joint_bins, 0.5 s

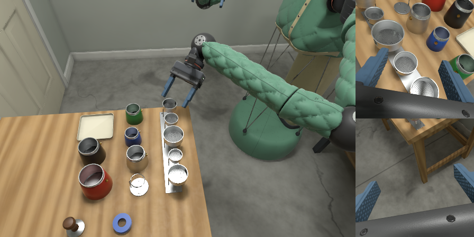R joints 47 30 -33 138 -116 87 14, 592 -4 278, 37 70 -61, 89 -45 3, 110. L joints 74 58 -80 117 -154 101 98, 798 400 146, 58 58 -57, 71 -71 0, 76. Torso joints 623. Camera 903 950 757, -13 -60 -79, -98 18 3

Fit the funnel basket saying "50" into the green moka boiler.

128 128 128 128 128 128 128 255 125 131 120 121 123 115 131 138 127
